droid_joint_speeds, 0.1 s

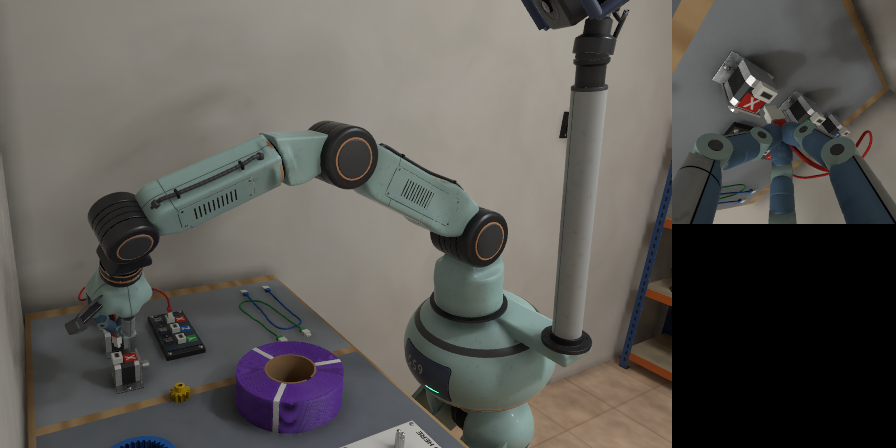R joints -1 46 55 -35 72 92, 634 -120 119, 1 -54 -84, 20 -83 53, 0, tips 0 -9 146, 6 1 148, -6 1 149. Torso joints 202. Base. Camera 727 717 552, -50 -82 -29, -86 51 6

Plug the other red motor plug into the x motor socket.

[0.00, 0.00, 0.00, 0.00, 0.00, 0.00, 1.00, 0.000, 0.010, -0.009, -0.010, -0.010, -0.010, 0.010, -0.010, -0.010, 0.000, 0.000, 0.000, 0.00]
